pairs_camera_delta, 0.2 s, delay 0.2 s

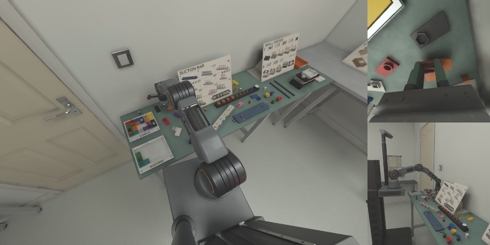R -137 -115 967, 0 54 84, -11 -84 54, 26. Base. Camera 785, 0 -54 -84

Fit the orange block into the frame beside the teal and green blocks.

position x=-25 y=+42 z=-72 rotation rx=-0.3 ry=+8.4 rz=+13.3 grip=-26 | base forward=+0 left=+0 turn_left=+0.0
